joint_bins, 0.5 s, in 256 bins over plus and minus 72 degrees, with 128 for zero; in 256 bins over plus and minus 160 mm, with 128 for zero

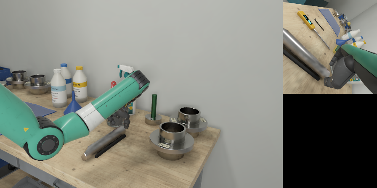R joints 19 31 82 43 -102 -102, 715 -67 61, 37 0 -93, 0 100 0, 30, tips 21 23 153, 22 93 155, 9 54 93. Camera -59 -602 511, 83 46 -31, 50 -87 4

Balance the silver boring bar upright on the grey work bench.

127 129 116 127 137 121 64 128 128 128 128 128 128 128 128 128
